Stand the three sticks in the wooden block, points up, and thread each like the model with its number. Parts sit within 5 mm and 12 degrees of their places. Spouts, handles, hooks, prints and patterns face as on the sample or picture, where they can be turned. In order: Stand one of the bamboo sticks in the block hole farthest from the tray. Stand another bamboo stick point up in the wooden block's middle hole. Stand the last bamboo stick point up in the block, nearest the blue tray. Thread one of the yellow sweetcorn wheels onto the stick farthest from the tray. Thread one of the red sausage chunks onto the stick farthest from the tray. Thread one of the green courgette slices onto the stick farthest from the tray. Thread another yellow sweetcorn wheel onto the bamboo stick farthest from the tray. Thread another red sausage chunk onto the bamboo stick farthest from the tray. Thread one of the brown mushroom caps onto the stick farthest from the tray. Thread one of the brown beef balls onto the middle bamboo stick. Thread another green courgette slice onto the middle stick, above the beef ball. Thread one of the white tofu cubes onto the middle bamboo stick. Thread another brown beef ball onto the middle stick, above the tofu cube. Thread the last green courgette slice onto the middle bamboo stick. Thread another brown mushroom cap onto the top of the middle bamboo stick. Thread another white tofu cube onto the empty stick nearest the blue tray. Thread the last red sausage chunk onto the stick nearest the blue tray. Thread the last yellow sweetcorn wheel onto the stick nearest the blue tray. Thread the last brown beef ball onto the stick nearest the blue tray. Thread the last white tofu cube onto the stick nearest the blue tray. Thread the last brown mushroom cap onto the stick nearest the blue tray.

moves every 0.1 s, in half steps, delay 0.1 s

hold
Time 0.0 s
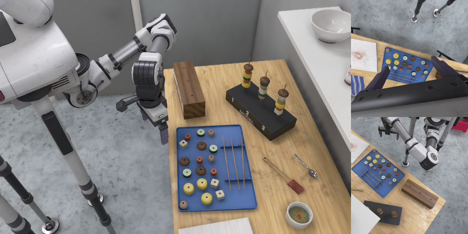C547 R474690412501600499446501584110e479655499

E500493
E500479
E500468
E500471
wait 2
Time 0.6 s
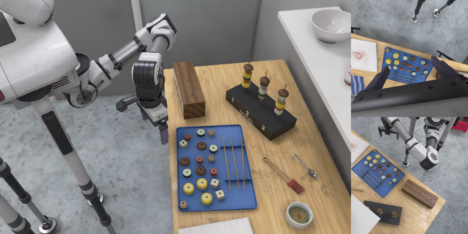C547 R474690412501600499446501584110e479655499

hold
hold
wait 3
B494498500
B482493500
B467487500
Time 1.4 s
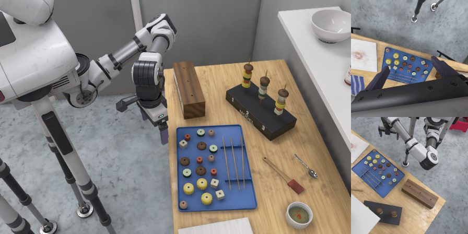C547 R473690411500600499446501584110e477655497

B455482500
B447479500
B443478500
B445478500
B452481500
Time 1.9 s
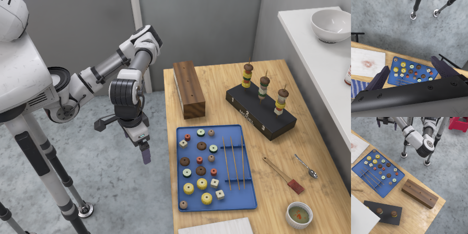C547 R458690389501600499446501584110e461655474

B463485500
B477491500
hold
hold
hold
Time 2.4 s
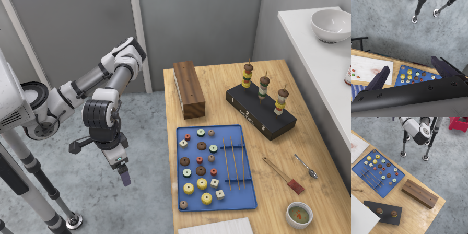C547 R449690377501600500446501584110e454655464

hold
hold
hold
R525502509500490500500
R550504518500480500500
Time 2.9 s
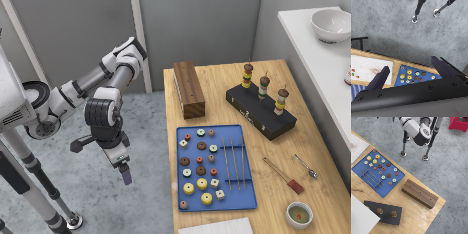C547 R450690378501600499446501584110e454655465

R574506527500468500500
R586506531500464500500
R594506532500462500500
R596506533500460500500
R596506533500460500500
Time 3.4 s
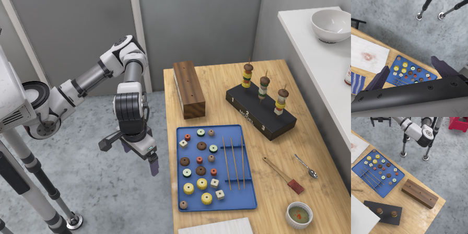C547 R470691385500600499424500565110e451657470

R596506533500460498500
R596506533500460498500
R594506532500460498500
R594506532500462498500
R590506531500462498500
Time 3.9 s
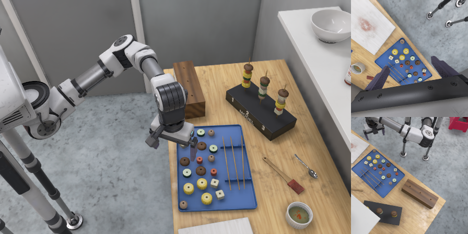C547 R494693393500600499406500534110e452657470

R577506525500468498500
R559504520500476500500
R533502510500486500500
hold
R500500498500500498500
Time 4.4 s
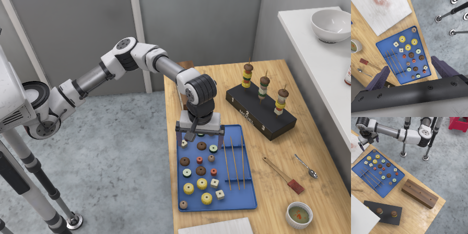C547 R509694399500600499401500512110e454657467

hold
R504504503500500498460
R520520512508500500460
R540540524516500499460
R562560536525500497500
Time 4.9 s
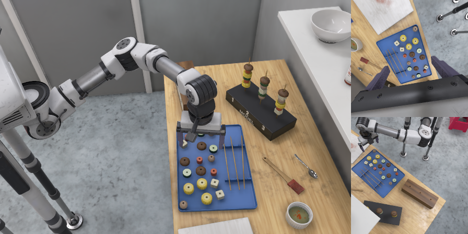C547 R512697400501600503401500513109e455658465

R573572547531498496460
R578576550533498496460
R578576548533498496460
R580576548534498494460
R580574548534498494468
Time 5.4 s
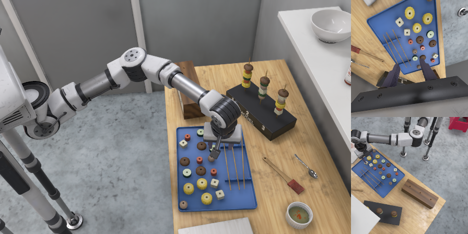C547 R530715412502596529401499511038e462663453

R580574550534498494500
R576572547534500494500
R566560539529500495500
R551546530521500496500
R530524516513500496500
